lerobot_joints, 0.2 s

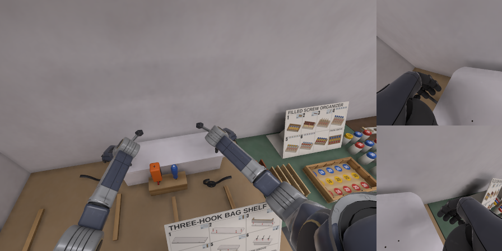R joints 36 38 -65 71 -8 -77 80, 595 -297 1042, 10 -7 -99, 62 -78 12, 86, tips 11 -11 122, 21 90 125, 4 90 125, -13 91 121, -27 91 108. L joints 8 33 -32 62 -25 -79 79, 607 229 1027, 8 7 -99, -58 -81 -11, 88, tips 18 12 123, 21 -91 125, 4 -91 125, -12 -91 121, -27 -91 108. Torso joints 842. Base. Camera 120 -17 1705, 69 -14 -71, -20 -98 0
{"right_j1.pos": 36.2, "right_j2.pos": 38.3, "right_j3.pos": -65.3, "right_j4.pos": 71.3, "right_j5.pos": -8.5, "right_j6.pos": -77.5, "right_j7.pos": 80.3, "right_grip.pos": 90, "right_thumb_x.pos": 11.5, "right_thumb_y.pos": -11.2, "right_thumb_z.pos": 122.4, "right_index_x.pos": 21.0, "right_index_y.pos": 90.2, "right_index_z.pos": 125.3, "right_middle_x.pos": 3.8, "right_middle_y.pos": 90.3, "right_middle_z.pos": 125.2, "right_ring_x.pos": -12.7, "right_ring_y.pos": 90.9, "right_ring_z.pos": 121.2, "right_little_x.pos": -27.3, "right_little_y.pos": 91.5, "right_little_z.pos": 108.4, "left_j1.pos": 7.8, "left_j2.pos": 32.8, "left_j3.pos": -32.1, "left_j4.pos": 62.0, "left_j5.pos": -25.1, "left_j6.pos": -78.6, "left_j7.pos": 79.2, "left_grip.pos": 92, "left_thumb_x.pos": 18.5, "left_thumb_y.pos": 12.4, "left_thumb_z.pos": 122.5, "left_index_x.pos": 21.2, "left_index_y.pos": -90.6, "left_index_z.pos": 125.4, "left_middle_x.pos": 4.4, "left_middle_y.pos": -90.9, "left_middle_z.pos": 125.0, "left_ring_x.pos": -12.3, "left_ring_y.pos": -90.7, "left_ring_z.pos": 121.3, "left_little_x.pos": -27.3, "left_little_y.pos": -91.2, "left_little_z.pos": 108.5, "t1.pos": 842.0, "forward.pos": 0.0, "left.pos": 0.0, "turn_left.pos": 0.0}

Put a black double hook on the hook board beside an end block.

{"right_j1.pos": 48.4, "right_j2.pos": 33.8, "right_j3.pos": -71.0, "right_j4.pos": 86.1, "right_j5.pos": -10.8, "right_j6.pos": -78.6, "right_j7.pos": 71.2, "right_grip.pos": 77, "right_thumb_x.pos": 14.5, "right_thumb_y.pos": 1.8, "right_thumb_z.pos": 124.4, "right_index_x.pos": 20.9, "right_index_y.pos": 90.1, "right_index_z.pos": 125.2, "right_middle_x.pos": 3.8, "right_middle_y.pos": 90.5, "right_middle_z.pos": 125.2, "right_ring_x.pos": -12.7, "right_ring_y.pos": 91.1, "right_ring_z.pos": 121.2, "right_little_x.pos": -27.6, "right_little_y.pos": 93.2, "right_little_z.pos": 108.4, "left_j1.pos": 7.7, "left_j2.pos": 32.7, "left_j3.pos": -32.3, "left_j4.pos": 61.5, "left_j5.pos": -25.6, "left_j6.pos": -78.4, "left_j7.pos": 79.9, "left_grip.pos": 79, "left_thumb_x.pos": 15.5, "left_thumb_y.pos": -1.6, "left_thumb_z.pos": 124.5, "left_index_x.pos": 20.6, "left_index_y.pos": -90.2, "left_index_z.pos": 125.3, "left_middle_x.pos": 4.4, "left_middle_y.pos": -91.0, "left_middle_z.pos": 124.9, "left_ring_x.pos": -12.2, "left_ring_y.pos": -90.9, "left_ring_z.pos": 121.3, "left_little_x.pos": -27.7, "left_little_y.pos": -92.3, "left_little_z.pos": 107.8, "t1.pos": 843.7, "forward.pos": 0.0, "left.pos": 0.0, "turn_left.pos": 0.0}
